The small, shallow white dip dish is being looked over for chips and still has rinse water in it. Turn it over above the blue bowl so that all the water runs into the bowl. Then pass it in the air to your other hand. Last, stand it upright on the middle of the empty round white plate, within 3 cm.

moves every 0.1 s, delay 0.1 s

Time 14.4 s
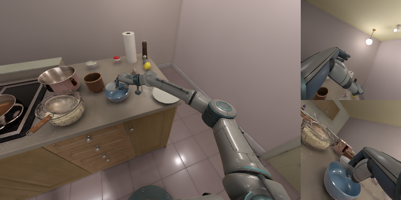C547 R452607378444581517424441528005t515536622i524557622m506556622r492529564l483531557e565585312 L452495318562523575562544435093t515510622i521397619m504395623r487394619l472398598e381553233

hold
hold
R500505501502500503500t503521491i498491497
R501510502503500505500t503522491i498490497
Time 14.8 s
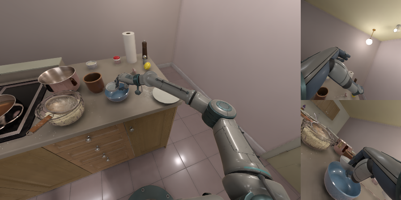C547 R452607379442580518425440527005t515537622i524557622m506556622r492529564l483531557e565587312 L452494318562523575562544435093t515510622i521397619m504395623r487394619l472398598e381553233

R502514502498502503500t503522490m499490495
R501513501492504502500
R500510500489504500500
R500505500488504498500
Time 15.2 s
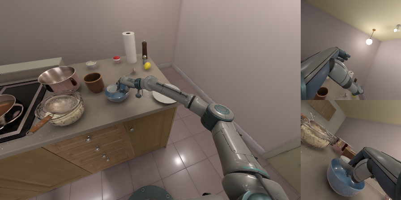C547 R452613379441580513428441536004t514536622i524556621m506556622r492529564l483531557e565589311 L452494318561523575562544435093t515510622i521397619m504395623r487394619l472398598e381553233

R500503500487504497500
R500503500487505497500
R499502500488505497500
R500501500487505497500
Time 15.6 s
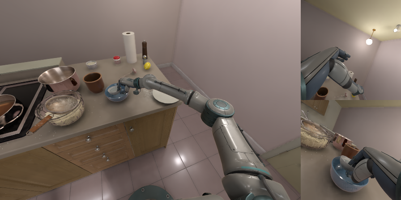C547 R452615379445583502428451550004t514536622i524556621m506556622r492529564l483531557e564584312 L452495318561523575562544435093t515510622i521397619m504395623r487394619l472398598e381553233

R500500500487505497500
R500499500488505497500
R499500500489506497500
R499500500488506498500
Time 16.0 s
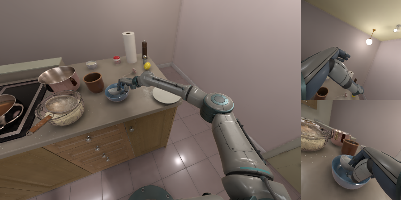C547 R451616378449585488431467565004t514536622i524556621m506556622r492529564l483531557e559576313 L452495318561523575562544435093t515510622i521397619m504395623r487394619l472398598e381553233

R500499500488506498500
R500499500488507499500e494494501
R500498501488507499500
R500498500488507500500
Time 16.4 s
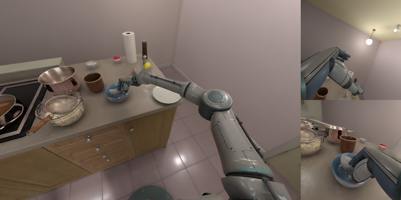C547 R451616378449583477437482576004t514536622i524555621m506556622r492529564l483531557e556574313 L452495318561523575562544435093t515510622i521397619m504395623r487394619l472398598e381553233

R499498500489508500500
R499498501489508501500
R500497501489508501500
R500496501489508501500
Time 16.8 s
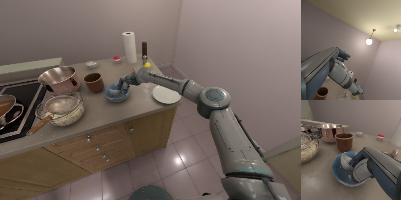C547 R451615378445578469447496585004t514536622i524556621m506556622r492529564l483531557e554571313 L452495318561523575562544435093t515510622i521397619m504395623r487394619l472398598e381553233

R500496501490508501500
R499495501489509501500
R500496501489509500500
R499495501490509501500
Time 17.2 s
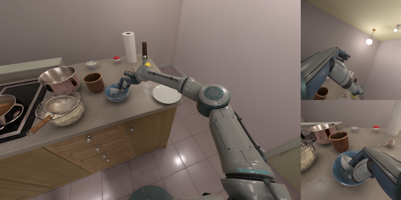C547 R450613378441572465457508590004t515536622i524555621m506556622r492529564l483531557e553568313 L452495318561523575562544435093t515510622i521397619m504395623r487394619l472398598e381553233

R499494501490509502500
R500495501490508503500
R501494501490508505500
R501495501491508506500
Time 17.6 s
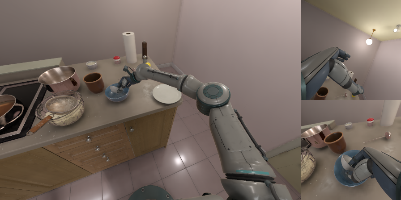C547 R450611378432563462469523592004t515536622i524556621m506555622r492529564l483531557e552566313 L452495318562523575562544435093t515510622i521397619m504395623r487394619l472398598e381553233

R502495501492507508500
R501496500492507509500
R501496500492507509500e510508501
R501495501493507510500
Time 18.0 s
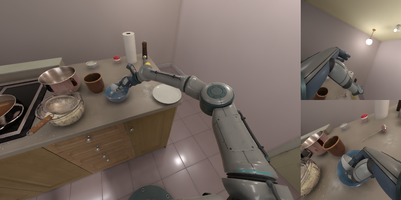C547 R450609379422551462475531592004t515536622i524555621m506555622r492529564l483531557e555566313 L452495318562523575562544435093t515510622i521397619m504395623r487394619l472398598e381553233

R502495501493507511500
R502495500493507511500t502523490m500491497
R501495500492507511500
R501494500491506511500
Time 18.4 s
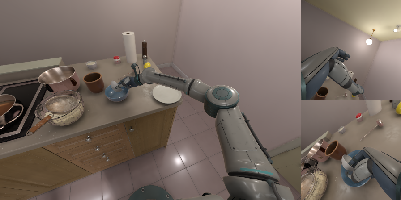C547 R450605379411531467480539590004t515536622i524555621m506555622r492529564l483531557e561570313 L452494318562523575562544435093t515510622i521397619m504395623r487394619l472398598e381553233

R501493501491506512500
R501492501491506513500
R501493501490506513500
R501491501489505514500
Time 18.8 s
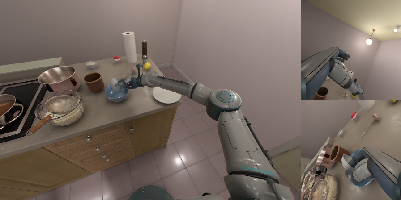C547 R451602380405512472480547586004t515536622i524555621m506555623r492529564l483531557e564573313 L452494318562523575562544435093t515510622i521397619m504395623r487394619l472398598e381553233

R501491500489505514500
R501491500489505514500t500523490
R500491500489504514500
R501492500489504514500
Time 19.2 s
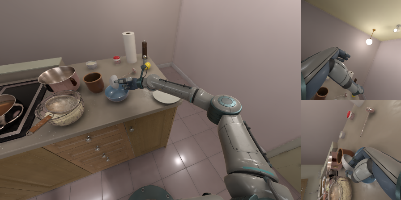C547 R451596381403485480475558578004t515536622i524555621m506555623r492529564l483531557e567581312 L452494318562523575562544435093t515510622i521397619m504395623r487394619l472398598e381553233

R501491500488503515500
R500491500488502514500
R500491500488501514500
R499491499489501515500
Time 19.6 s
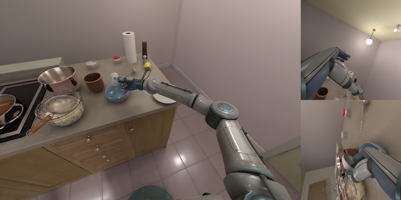C547 R452592381407464487466564569004t515536622i523555621m506555623r492529564l483531557e568587311 L452494318562523575562544435093t515510622i521397619m504395623r487394619l472398598e381553233

R499492499489501515500
R500492499488500514500
R500491500488499514500
R500491500488499514500
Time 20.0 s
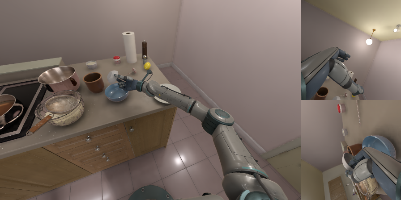C547 R452588381417444496452567557003t515537622i523555621m506555623r492529564l483531557e568595309 L452494318562523575562544435093t515510622i521397619m504395623r487394619l472398598e381553233

R500492500488498514500t500520491i499494498m499490495
R499491500488497515500e490519495
R499491501489497514500e490518494
R499492500489497514500
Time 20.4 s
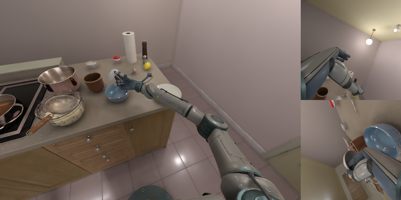C547 R453583382433426507434563541001t514539622i523554621m506555623r492529564l483531557e563604307 L452494318561523575562544435093t515510622i521397619m504395623r487394619l472398598e381553233

R500493500490498512500
R500494500492498510500
R500494500495499507500
R500496500496499505500m499489494
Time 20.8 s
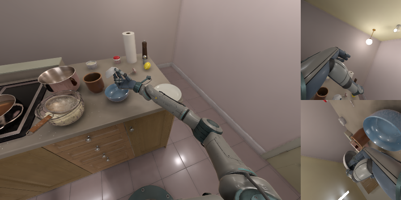C547 R453580383444419514425558532001t514539622i523554621m506555623r492529564l483531557e561607306 L452494318562523575562544435093t515510622i521397619m504395623r487394619l472398598e381553233

hold
hold
R500500500500500501500
hold
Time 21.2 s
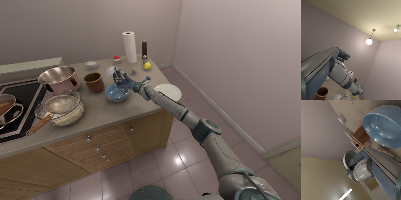C547 R453580383447417516422556530001t514539622i523554621m506555623r492529564l483531557e560609306 L452494318562523575562544435093t515510622i521397619m504395623r487394619l472398598e381553233

hold
hold
hold
hold
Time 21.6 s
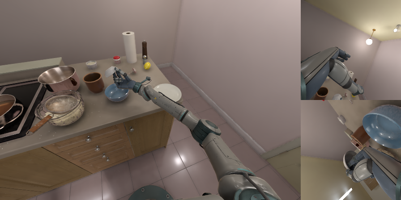C547 R453580383447417516422556530001t514539622i523554621m506555623r492529564l483531557e560609305 L452494318562523575562544435093t515510622i521397619m504395623r487394619l472398598e381553233

hold
hold
hold
hold
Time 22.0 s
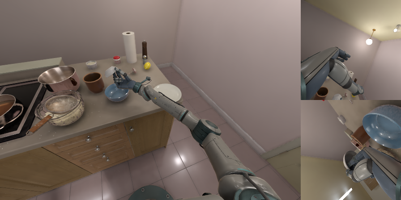C547 R453580383447417516422556530001t514539622i523554621m506555623r492529564l483531557e560609305 L452494318562523575562544435093t515510622i521397619m504395623r487394619l472398598e381553233

hold
hold
hold
hold
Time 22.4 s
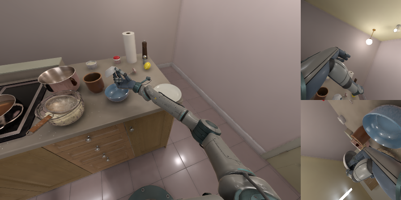C547 R453580383447417516422556530001t514539622i523554621m506555623r492529564l483531557e560609305 L452494318562523575562544435093t515510622i521397619m504395623r487394619l472398598e381553233

hold
hold
hold
Ri499495498m499488493
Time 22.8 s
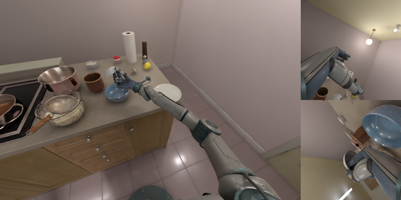C547 R453580383447417516422556530001t514539622i523554621m506555623r492529564l483531557e560609305 L452494318562523575562544435093t515510622i521397619m504395623r487394619l472398598e381553233

hold
hold
hold
hold
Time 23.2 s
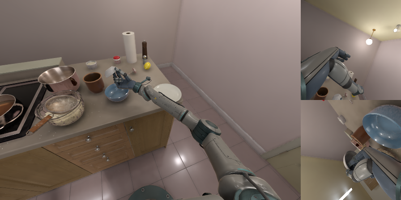C547 R453580383447417516422556530000t514539622i523554621m506554622r492529564l483531557e560609305 L452494318562523575562544435093t515510622i521397619m504395623r487394619l472398598e381553233

hold
R499495499501500503500
R499489499502500506500
R499484499504500509500
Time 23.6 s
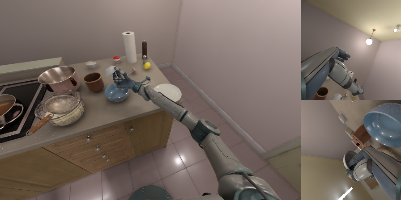C547 R453578383449415516421553530000t514539622i523554621m506554622r492529564l483531557e559609305 L452494318561523575562544435093t515510622i521397619m504395623r487394619l472398598e381553233

R500480499505500512500
R500479500505500513500
R500480500504500513500
R500484500503500510500
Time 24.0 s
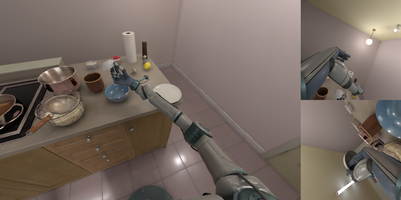C547 R454569383467406509412535533000t514539622i523554621m506554622r492529564l483531557e550612304 L452494318561523575562544435093t515510622i521397619m504395623r487394619l472398598e381553233

R501490499503501507500
R501495499
R500499500500500501500
hold
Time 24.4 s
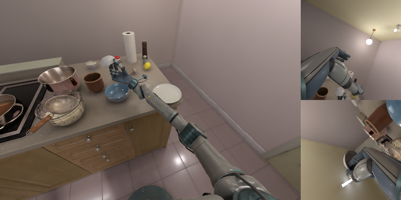C547 R455566382472404507411528535000t514539622i523554621m506554622r492529564l483531557e547613304 L452494318561523575562544435093t515510622i521397619m504395623r487394619l472398598e381553233

hold
hold
hold
hold
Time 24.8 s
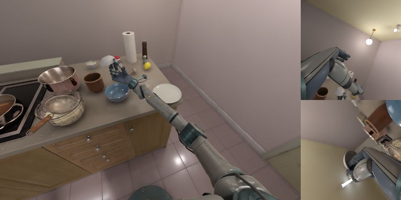C547 R454566382472404507410528534000t514539622i523554621m506554622r492529564l483531557e547613304 L452494318562523575562544435093t515510622i521397619m504395623r487394619l472398598e381553233

Li501500500r500507502l500501501
Li502500500m501500500r500531502l501516506
Lm502500500r502561485l505545503
Lr503563461l508560484
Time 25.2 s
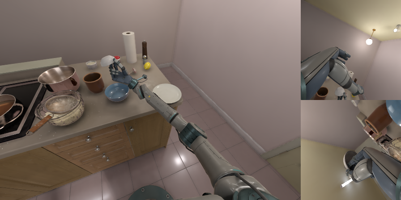C547 R454566382472404507410529534000t514539622i523554621m506554622r492529564l483531557e547613304 L452494318562523575562544435093t515510622i523397619m505395623r489427621l473417605e381553233

Li501500500r502542458l508549470
Lr501515474l505525473
Lr501502493l503509482
Lr501501498l502503492
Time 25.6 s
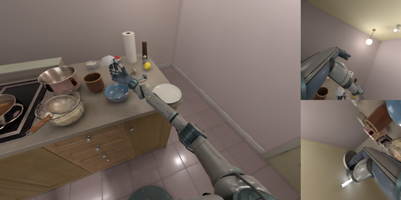C547 R454566382472404507410529534000t514539622i523554621m506554622r492529564l483531557e547613304 L452494318561523575562544435093t515510622i524397619m506395623r491468581l480465578e381553233

R500500500501500499500 Lr501501498l502501495
R500501500503501498500 Lr500501496
R500503500506502496500 Ll501500499
R500505499509503493500 Lr500500499
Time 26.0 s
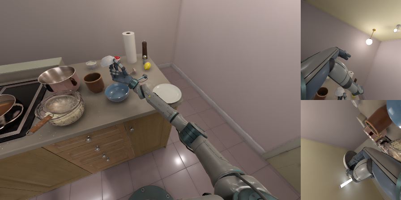C547 R454567382469405503412530537000t514539622i523554621m506554622r492529564l483531557e547612304 L452494318561523575562544435093t515510622i524397619m506395623r491469579l482467571e381553233

R500506500511503491500 Lr500500499
R501506500512504490500
R500507499513504489500
R500507499514504488500t500519492
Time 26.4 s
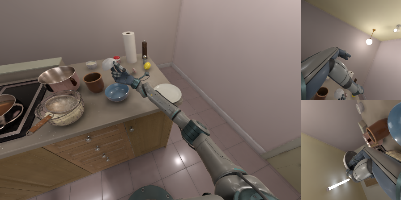C547 R454570382457410491418535546000t514539622i523554621m506554622r492529564l483531557e549609305 L452494318562523575562544435093t515510622i524397619m506395623r491469579l482467570e381553233

R500507499514504488500
R500506499514504489500
R500507500514505489500
R500507499513505489500
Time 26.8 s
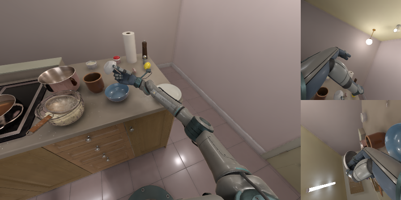C547 R453574381441423476428537559000t514539622i523554621m506554622r492529564l483531557e552606307 L452494318562523575562544435093t515510622i524397619m506395623r491469579l482467570e381553233

R500507499513504488500
R500506499514504488500
R500506498514504489500e506495502
R500506498514504489500e507496501
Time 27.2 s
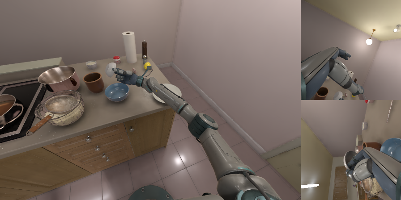C547 R452578380425443466441535572000t514539622i523554621m506554621r492529564l483531557e556602309 L452494318562523575562544435093t515510622i524397619m506395623r491469579l482467570e381553233

R499506498514504489500
R499506498513504489500
R500506498513505489500 Lt500488500i500510503m500512500
R500505499514505489500
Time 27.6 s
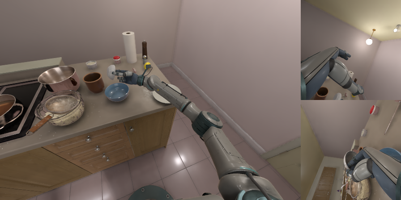C547 R452581379416462462450529582000t514539622i523555621m506553621r492529564l483531557e559600309 L452494318562523575562544435093t515510622i524397619m506395623r491469579l482467570e381553233

R501506499514504488500 Lt500489500m500511500
R502505498514503489500 Lt500489500i500511502m500511500
R504505498514502489500 L500502501499501501500t500489500i500512501m500512500
R506505499515501489500 L501506504498503502500t500490500i500512501m500512500
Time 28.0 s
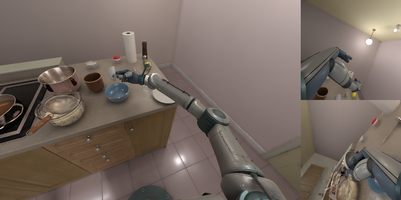C547 R452585378409485461459518589000t514539622i523555621m506553621r492529564l483531557e563595310 L452494318562524575562544435068t515494622i524411623m506411623r491469579l482467570e381553233

R508505500515501490500 L503512509497505505500t500493500i500510500m500512500
R510505501515500490500t499519491m499491495 L504517513496507507500t500495500i500509500m500512500
R513504501515499490500 L505523518494509510500t500495500i500508500m500511500
R514504501515498490500 L506527520494511512500t500494500i500508500m500506500
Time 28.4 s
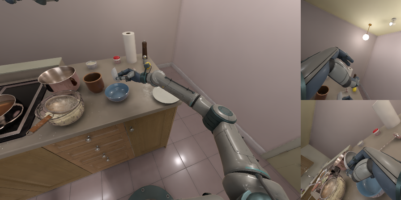C547 R456588378408512462462502592000t514539622i523555621m505553621r492529564l483531557e569590310 L454502323566535566550546426042t515484622i524425623m506429623r491469579l482467570e380554234

R516503502515497490500 L507531522494512513500t500492500i500507500m501503500
R519502502515496491500e508498498 L507531523494511513500t500492500
R521503502515495491500 L507532524495511514500t500499499i500504499m500503499
R522503503515495491500 L508533524495511514500t501489496i499507498m499507497r500501497l501501498
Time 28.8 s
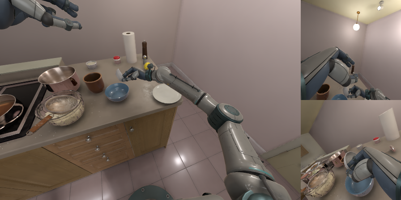C547 R464591379414534462456486589000t514539622i523555621m504553621r492529564l483531557e573588310 L457517333567554551526546415029t515476622i524433623m507432623r491469579l482467570e381555238

R523502503515494491500 L509533524496511514500t500496499i500501499m500502499r500500499l501500500
R524501503515493491500 L509534525497511515500t501489498i499503500m500504499r500500497l501500498
R524501503515494491500 L509535525499511515500t501486496i499505499m500505498r500501496l501501496e504501519
R524501503515494491500 L510537525500512514500t501485495i499507499m500506498e505503521
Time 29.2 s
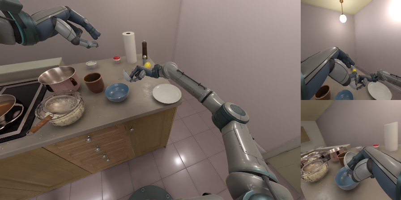C547 R474593381422551465447475581000t514539622i523555621m504553621r492529564l483531557e575587309 L460531342562569538505545411017t516468620i523436622m506436621r491469577l482468568e382554243

R525501502515493491500 L511539525501513513500t499508503i501494501m500494502r500499502l500499502e505504522
R525502502514493491500 L511539526503513513500r500499503l500499502
R524502502514493491500 L511539525505513512500l500499502
R524502503515493491500 L511540524506514511500l500500502
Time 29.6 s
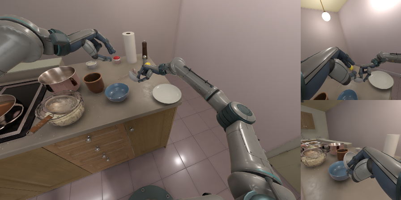C547 R486595382435571473434466567000t514539621i523555621m504554621r492529564l483531557e579584308 L465550354552580528475546415024t515472622i524432623m506432623r491469578l482468568e385556255

R523501502515494492500e507500498 L511539523507514510500l500500503
R523502502515494492500 L512540523507514510500l500500502
R524503502514494491500 L513541523507514509500
R524502502514493491500 L514541524508515509500e512521527
